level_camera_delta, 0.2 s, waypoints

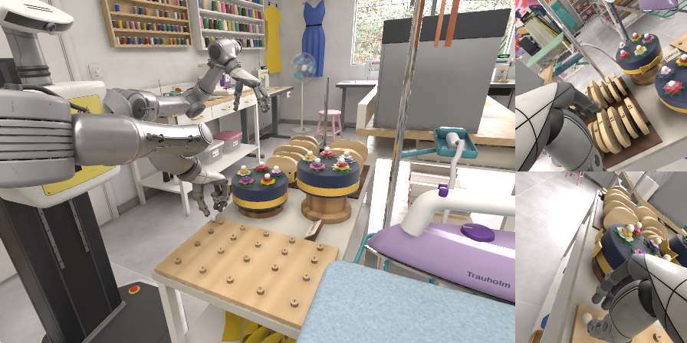R -149 396 692, 0 100 0, 69 0 72, 22, tips 15 32 134, 26 70 135, 6 70 135, -11 44 71. L -40 183 1059, 0 100 0, -93 0 37, 104, tips 9 10 133, 25 -112 135, 6 -113 135, -11 -113 131. Base. Camera 452, -2 38 92, 100 5 0

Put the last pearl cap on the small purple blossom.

R500505500500500500500t500500500i500500500m500500500r500500500 L500500500500500500500 B500500500
